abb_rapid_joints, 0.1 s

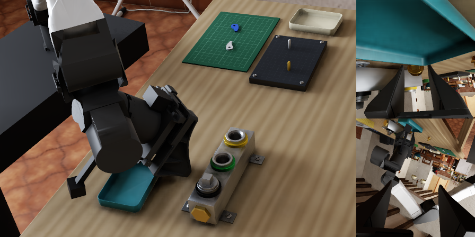R joints 41 -82 164 22 74 -18, 203 -134 167, 53 81 -25, -85 48 -24, 75. L joints 36 42 85 61 136 97, 444 139 17, 35 64 -69, -86 51 3, 38. Camera 871 -354 606, -51 61 -61, 82 56 -12
T_ROB_R: MoveAbsJ [40.6,-81.5,164.2,22.2,74.2,-18.4], vmax, fine, tool0;
T_ROB_R: g_MoveTo 75.0;
T_ROB_L: MoveAbsJ [35.6,41.6,84.9,60.6,136.1,97.3], vmax, fine, tool0;
T_ROB_L: g_MoveTo 38.0;

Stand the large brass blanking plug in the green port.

T_ROB_L: MoveAbsJ [35.7,42.0,84.9,60.9,136.4,97.7], vmax, fine, tool0;
T_ROB_L: g_MoveTo 14.8;
